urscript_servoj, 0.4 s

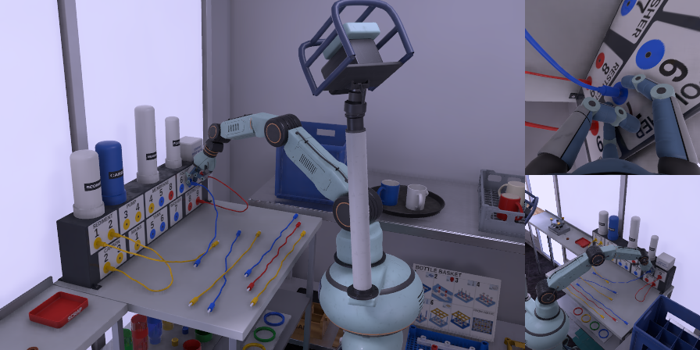R joints 24 47 56 20 46 -35, 702 -265 145, 48 1 -88, 88 1 48, 39, tips 0 28 102, 27 8 147, -27 7 147. Torso joints 286. Base. Camera -283 1545 889, 33 -88 -33, -93 -36 2
servoj([0.4264, 0.8161, 0.9800, 0.3510, 0.7995, -0.6142])
rq_move(184)
set_thumb([0.000, 0.028, 0.102])
set_index([0.027, 0.008, 0.147])
set_middle([-0.027, 0.007, 0.147])
set_torso([0.286])
set_base([0.000, 0.000, 0.0000])

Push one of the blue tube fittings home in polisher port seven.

servoj([0.4292, 0.7969, 1.0308, 0.3878, 0.7492, -0.6499])
rq_move(188)
set_thumb([0.000, 0.028, 0.101])
set_index([0.025, 0.007, 0.144])
set_middle([-0.026, 0.007, 0.144])
